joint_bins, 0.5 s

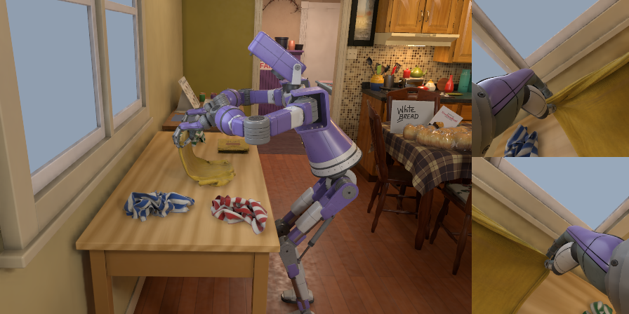R joints 108 49 -82 118 27 -73 75, 599 -138 983, 37 0 -93, 93 0 37, 0, tips 17 42 122, 21 58 125, 4 57 125, -13 52 121. L joints 110 51 -84 118 27 -71 76, 599 150 983, 38 0 -93, -93 0 -38, 1, tips 15 -40 123, 20 -56 125, 4 -56 125, -12 -51 122. Torso joints 391. Base. Camera 394 1794 1450, -2 -95 -30, -100 1 2

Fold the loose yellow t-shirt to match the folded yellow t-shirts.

126 121 128 111 127 138 123 0 128 128 128 128 128 128 128 128 128 128 128 128 126 121 128 111 127 137 123 0 128 128 128 128 128 128 128 128 128 128 128 128 128 128 128 128
